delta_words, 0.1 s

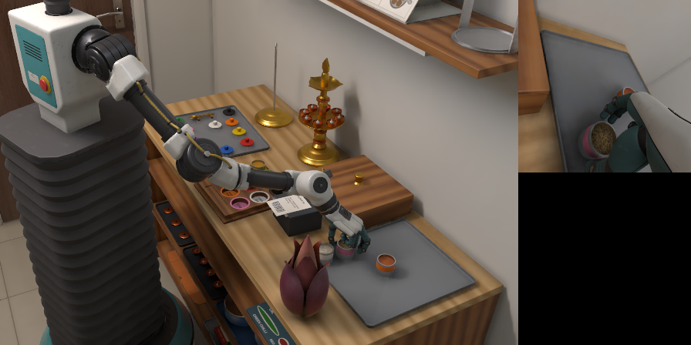R 263 1093 1270, 0 100 0, 96 0 -29, 64, tips 15 7 125, 24 86 125, 6 86 125, -10 40 66, -22 39 60. Base. Camera 1924, 1 56 83, 100 -2 0

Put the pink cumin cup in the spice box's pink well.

R right 0 close 9t500504500i500495500m500495500r500500500l500500500 B500500500
